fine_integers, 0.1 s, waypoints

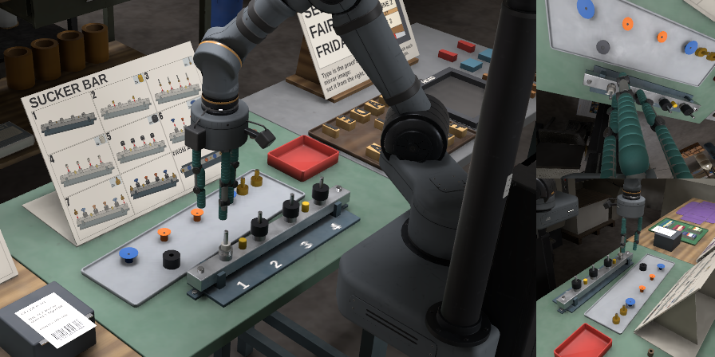R 486 88 134, 0 0 -100, 88 -47 0, 46. Camera -469 1064 1046, 55 -64 -53, -74 -67 5
48580,8786,13447,26917,16153,-42,4611

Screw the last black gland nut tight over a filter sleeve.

49555,10179,13247,25564,18214,-39,4615
